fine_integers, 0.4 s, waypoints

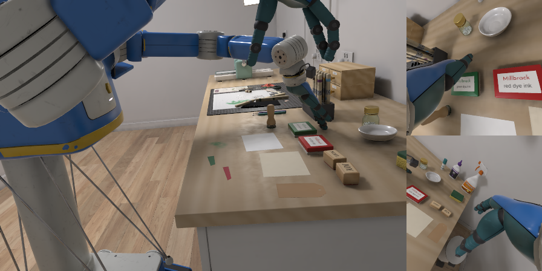R 576 -204 264, 0 0 -100, 100 0 0, 96, tips 15 -12 123, 21 106 124, 4 106 125. L 652 128 25, -28 -24 -93, -71 -60 36, 30, tips 55 -104 74, 26 -140 101, 5 -157 97. Camera 510 -708 307, -16 93 -32, 99 13 -10
57641,-20408,26355,-22200,-22206,13,9600,1500,-1199,12308,2123,10561,12426,403,10631,12534,65196,12760,2514,25348,-11746,-2164,3023,5536,-10356,7420,2639,-14048,10076,522,-15711,9746

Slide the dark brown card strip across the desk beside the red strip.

57685,-20351,26382,-22216,-22216,29,9600,1500,-1198,12308,2123,10560,12426,403,10630,12534,62861,18229,2230,25280,-11394,-2259,2806,5544,-10353,7418,2709,-14317,9718,419,-15199,10375
